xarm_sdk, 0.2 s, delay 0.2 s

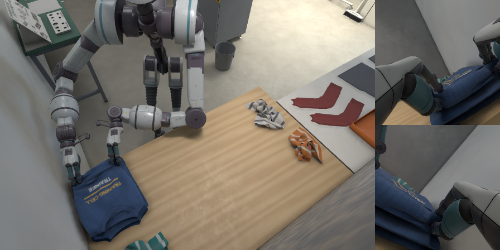R 755 -291 876, 67 20 -71, 62 37 69, 3, tips 23 39 154, 29 63 155, 6 63 156. L 633 -135 876, 70 12 -71, -65 -30 -70, 5, tips 19 -38 154, 35 -63 155, 4 -65 157. Base. Camera 1117 293 1971, -56 -6 -83, -9 100 0
right.set_servo_cartesian([754.7, -291.3, 875.9, 135.8, 7.1, 113.9])
right.set_gripper_position(24)
right.move_thumb(22.6, 39.5, 153.9)
right.move_index(28.8, 63.4, 155.1)
right.move_middle(6.5, 63.2, 155.5)
left.set_servo_cartesian([633.2, -135.4, 876.3, -135.5, -7.4, -72.3])
left.set_gripper_position(37)
left.move_thumb(18.8, -38.5, 153.8)
left.move_index(34.8, -62.6, 154.9)
left.move_middle(4.0, -65.4, 156.8)
base.move(0.0, 0.0, 0.0)

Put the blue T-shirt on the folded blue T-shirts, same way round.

right.set_servo_cartesian([752.8, -293.3, 872.0, 135.4, 7.3, 113.8])
right.set_gripper_position(0)
right.move_thumb(24.3, 72.2, 141.9)
right.move_index(28.0, 42.7, 145.9)
right.move_middle(6.8, 52.1, 149.7)
left.set_servo_cartesian([630.7, -137.1, 872.5, -135.5, -7.5, -72.4])
left.set_gripper_position(3)
left.move_thumb(24.5, -71.8, 142.0)
left.move_index(28.2, -43.6, 146.0)
left.move_middle(6.5, -51.4, 149.4)
